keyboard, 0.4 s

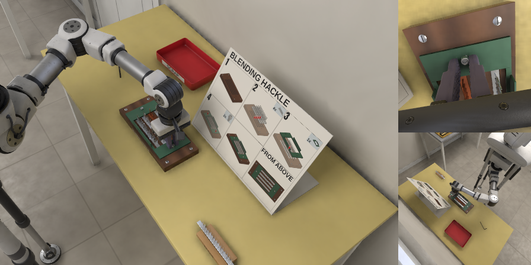R -84 967 742, 0 100 0, -82 0 -58, 14. Base. Camera 1008, 0 78 63, 100 0 0

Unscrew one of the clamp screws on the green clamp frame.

> a2 s17 x1
